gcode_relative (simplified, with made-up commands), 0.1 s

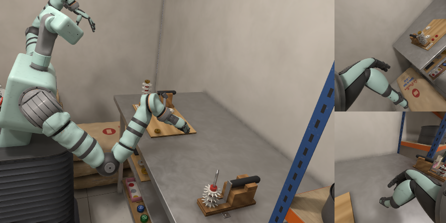R 661 -253 87, 55 33 -77, 51 -86 0, 20, tips 13 17 104, 13 62 105, 5 37 62. L 330 454 374, 0 0 -100, -100 0 0, 81, tips 13 10 103, 18 -89 104, 3 -89 105. Base. Camera 175 -1086 619, 39 82 -43, 92 -38 11

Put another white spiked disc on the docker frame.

T1 G91 G1 X7.1 Y21.9 Z-2.5 A0.0 B-0.3 C1.0 S20.1
